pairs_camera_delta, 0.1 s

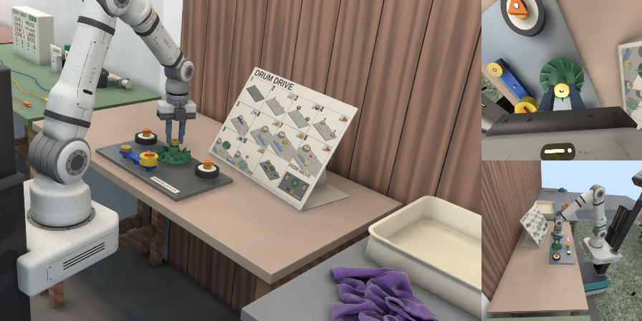R -205 -65 1709, -11 91 39, 92 -6 39, 27. Camera 706, 11 -91 -39

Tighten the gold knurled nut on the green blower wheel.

position x=+0 y=+0 z=+0 rotation rx=-2.9 ry=+27.6 rz=+11.5 grip=+12
